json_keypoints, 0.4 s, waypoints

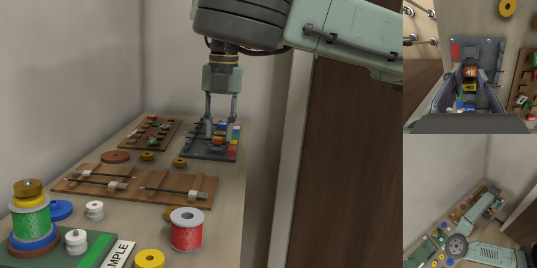R 591 -111 47, 0 0 -100, 99 14 0, 32. Base. Camera 420 617 276, 27 -91 -30, -96 -29 4
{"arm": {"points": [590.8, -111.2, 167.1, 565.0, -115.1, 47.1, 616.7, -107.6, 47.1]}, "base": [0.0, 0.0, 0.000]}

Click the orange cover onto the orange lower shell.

{"arm": {"points": [591.0, -111.0, 170.3, 572.6, -113.8, 50.3, 609.5, -108.5, 50.3]}, "base": [0.1, 0.0, 0.000]}
